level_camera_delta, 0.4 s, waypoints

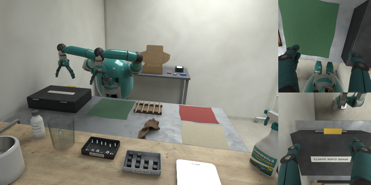R -616 435 1473, 0 100 0, 99 0 -10, 126, tips 0 -75 146, 12 74 147, -12 74 147. L -281 435 1305, 0 100 0, -99 0 10, 126, tips 0 75 145, 12 -74 147, -12 -74 147. Base. Camera 621, 1 36 93, 100 -3 0

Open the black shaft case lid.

R499500500 L499500500 B512566484
